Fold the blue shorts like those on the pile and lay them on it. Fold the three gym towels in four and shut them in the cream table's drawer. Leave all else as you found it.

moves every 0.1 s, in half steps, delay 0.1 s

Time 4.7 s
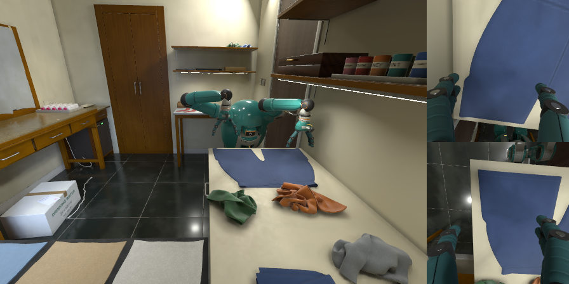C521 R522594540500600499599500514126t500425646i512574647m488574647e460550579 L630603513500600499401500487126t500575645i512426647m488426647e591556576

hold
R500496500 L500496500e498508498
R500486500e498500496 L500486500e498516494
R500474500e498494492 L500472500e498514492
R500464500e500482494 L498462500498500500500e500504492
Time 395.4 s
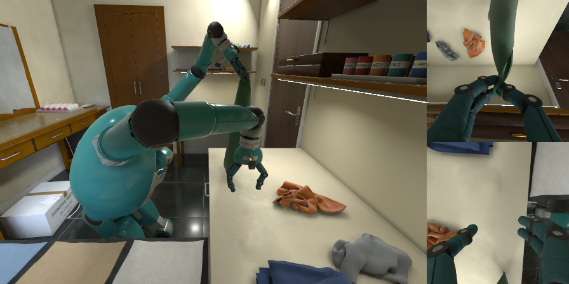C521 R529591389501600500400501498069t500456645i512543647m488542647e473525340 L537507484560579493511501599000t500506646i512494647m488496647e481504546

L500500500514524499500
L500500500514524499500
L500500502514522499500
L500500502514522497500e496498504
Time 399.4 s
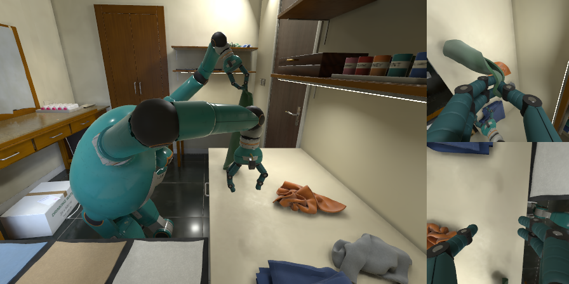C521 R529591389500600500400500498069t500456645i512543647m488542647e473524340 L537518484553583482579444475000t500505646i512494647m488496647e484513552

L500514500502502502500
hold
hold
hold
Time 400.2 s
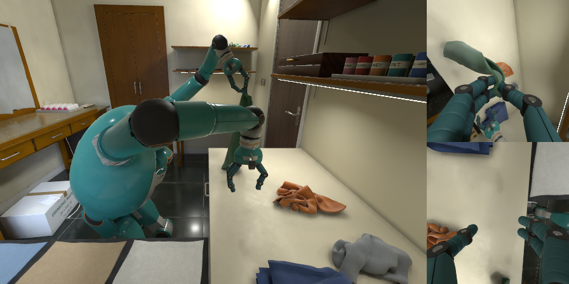C521 R529591389501600500400501498069t500456645i512543647m488542647e473524340 L537521484551584482580446473000t500505646i512494647m488496647e485514553

hold
hold
hold
hold
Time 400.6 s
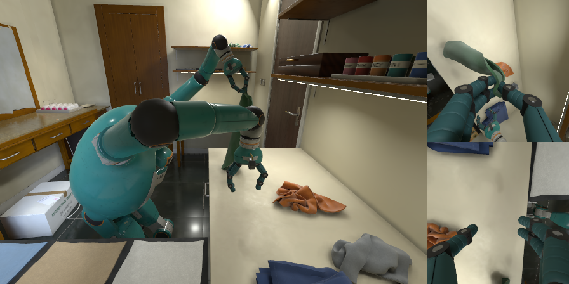C521 R529591389500600500400501498069t500456645i512543647m488542647e473524340 L537521484551584482580446473000t500505646i512494647m488496647e485514553

hold
hold
hold
hold
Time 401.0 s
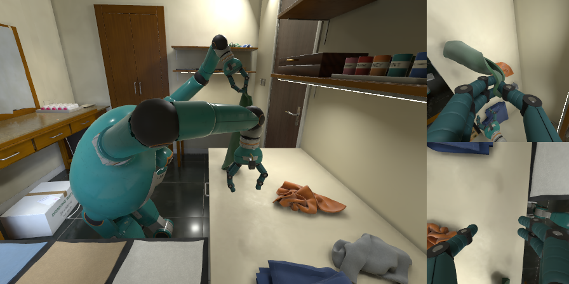C521 R529591389500600500400501498069t500456645i512543647m488542647e473524340 L537521484551584482580446473000t500505646i512494647m488496647e485514553

hold
R501500508502486498500t500507500i500494500m500494500
R501500514503472494500t500512500i500488500m500488500
R501500518505468492500t500512500m500488500
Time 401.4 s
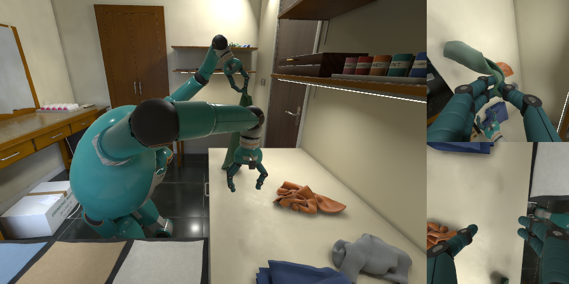C521 R529591390501600501400501494068t500457646i512542647m488542647e473525340 L537521484551584482580446473000t500505646i512494647m488496647e485514553

R501500518505468492500t500511500i500488500m500488500
R501500516505468492500t500504499i500496499m500496499
R501500518505468492500t500514496i500489497m500489497
R501500518505466492500t500503499i500497499m500497499
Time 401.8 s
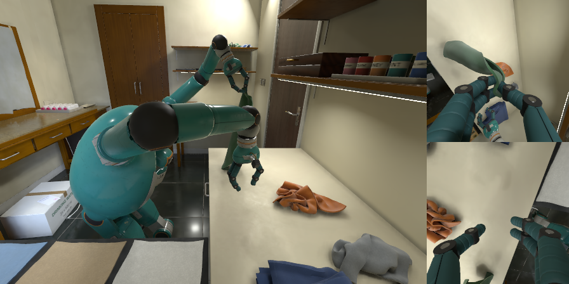C521 R530591394507600505405508470041t500471645i512529647m488528647e472526338 L537521484551584482580446473000t500505646i512494647m488496647e485514553

R501500516505466492500t500512497i500490498m500490498
R501500516505468492500t500496502i500501501m500502501
R501500516505468492500
R501500518505468492500e498500498
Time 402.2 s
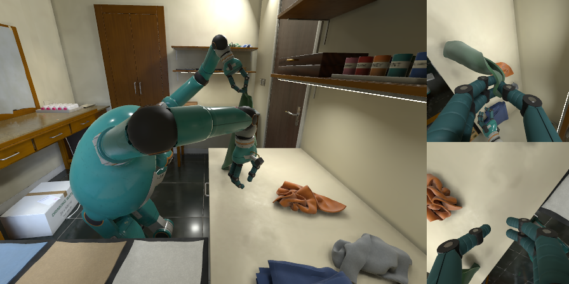C521 R530591397511599511416515448025t500479643i512522645m488521645e472527337 L537521484551584482580446473000t500505646i512494647m488497647e485514553

R501500518505468492500
R501500518505466492500
R501500516505468492500
R503500516505468492500
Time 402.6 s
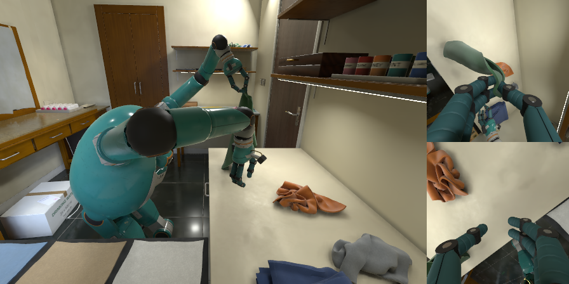C521 R530591401514597517433522429035t500473645i512525646m488525646e471528336 L537521484551584482580446473000t500505646i512494647m488497647e485514553

R503500516505468492500
R501500516505468492500
R501502518505468490500
R504504522507470487500
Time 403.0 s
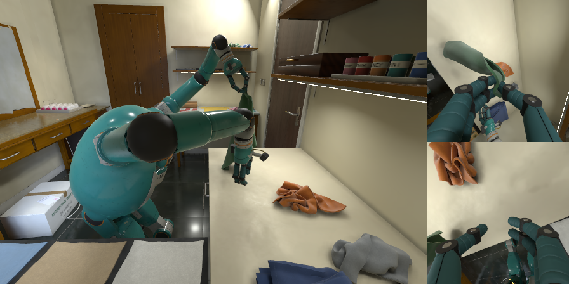C521 R531591405515596524451528418035t500473645i512525646m488525646e472530336 L537521484551584482580446473000t500505646i512494647m488497646e485514553

R506506524507472483500
R506508526507474481500
R504508526508474481500e498506496
R506508528508474481500 Le494496502
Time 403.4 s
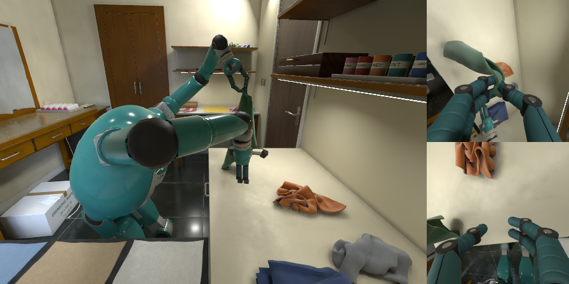C521 R532592410520593532476536410035t500473645i512525646m488525646e472533335 L537521484551584482580446473000t500505646i512494647m488497646e485514553

R506508528509474481500
R506508526508474481500
R506510526509474481500
R506508526509474481500
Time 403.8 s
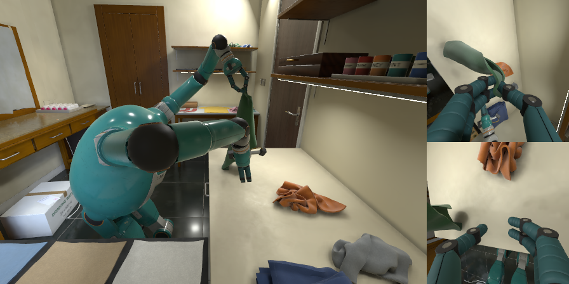C521 R534594417525587542500543410035t500473645i512525646m488525646e472535334 L537521484551584482579446473000t500505646i512494647m488497646e484513553

R506510526508474481500
R506508528508474481500
R506508528508474481500
R508508525508474481500
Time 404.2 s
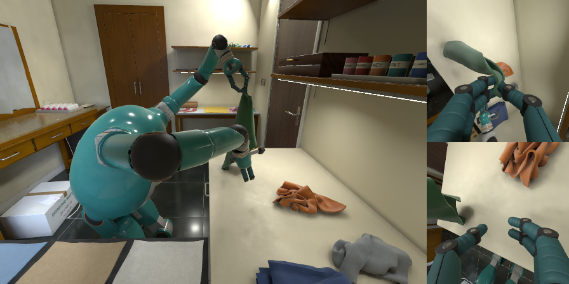C521 R535595423528581552525547415035t500473645i512525646m488525646e473539333 L537521484551584482579446473000t500505646i512494647m488497646e484513553

R508508525509474481500
R506510528508474481500
R506510528508474481500
R508510525508474481500
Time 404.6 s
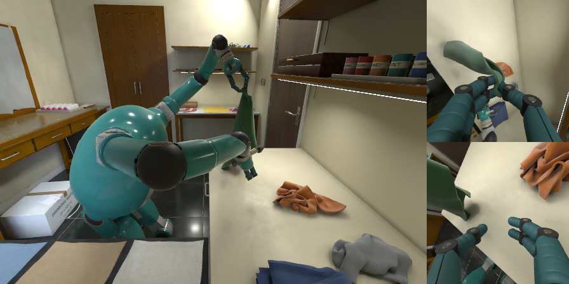C521 R537597429527573562547546425035t500473645i512525646m488525646e476544333 L537521484551584482580446473000t500505646i512494647m488497646e484513553

R508508525508474479500
R506510528508478475500
R506512530510484473500
R506512530510486471500e508522505
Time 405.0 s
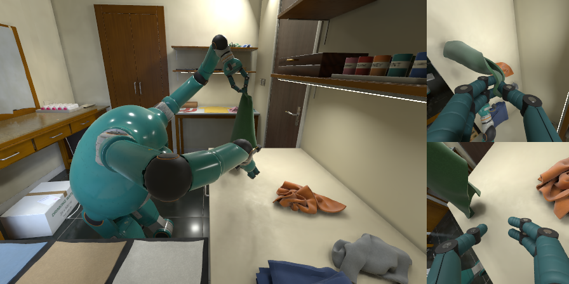C521 R538599435526565571567541438035t500473645i512525646m488525646e478551334 L537521484551584482580446473000t500505646i512494647m488497646e484513553

R506512530510486471500
R504512530510486471500
R506514530510486471500
R506514530510488471500
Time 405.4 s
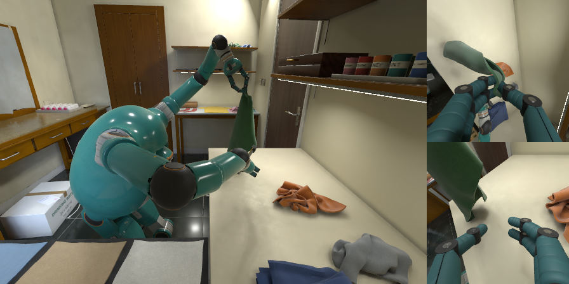C521 R540601441530555578580530448035t500473645i512525646m488525646e480557335 L537521484551584482580446473000t500505646i512494647m488497646e484513553

R506514530510486471500
R506514530510486471500
R508514529512486473500
R508512529512486471500
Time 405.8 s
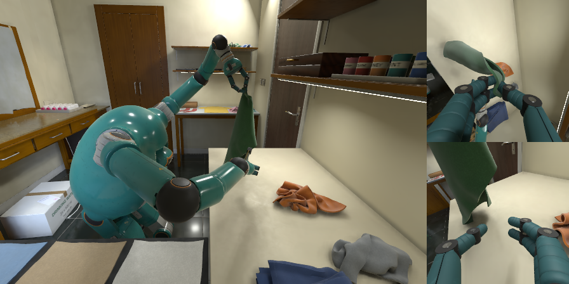C521 R542604448532541585591513460035t500473645i512525646m488525646e481568337 L537521484551584482580446473000t500505646i512494647m488497646e484513553

R508512529510486471500
R507512532510486471500
R507514532510486471500
R506514530510486471500
